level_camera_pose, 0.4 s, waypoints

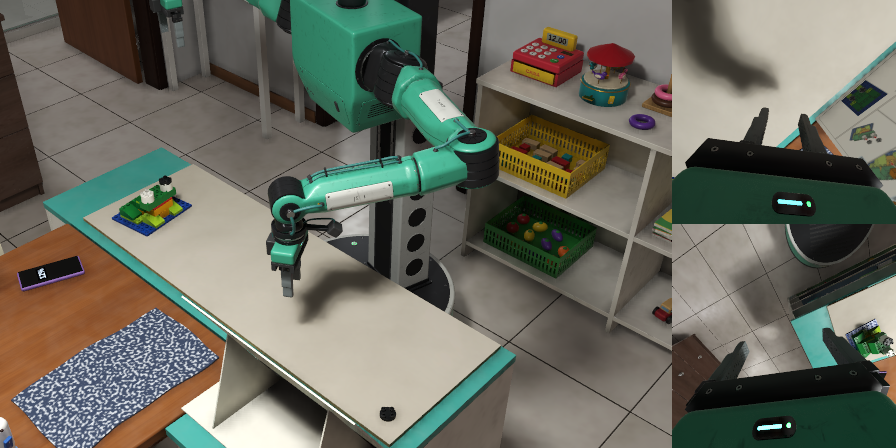R -458 900 2111, 1 100 0, 51 0 -86, 110. L -101 1089 1282, 0 100 1, -23 1 -97, 45. Base. Camera 1224, -1 59 81, 100 1 0
R385725778501600500551500414110 L475772570500600501477501403045 B500500500

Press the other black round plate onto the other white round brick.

L498772541500600500487500401045
